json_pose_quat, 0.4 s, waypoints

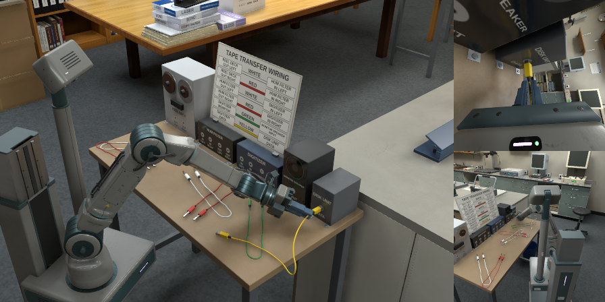R 672 350 53, 93 16 -34, 36 -17 92, 8. Base. Camera 975 -922 1086, -36 77 -53, 91 41 -1
{"arm": {"position": [0.672, 0.350, 0.053], "rotation": [0.319, 0.595, 0.561, 0.479], "gripper": 0.008}, "base": [0.000, 0.000, 0.000]}

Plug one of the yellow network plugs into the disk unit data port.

{"arm": {"position": [0.676, 0.358, 0.053], "rotation": [0.319, 0.595, 0.562, 0.478], "gripper": 0.009}}
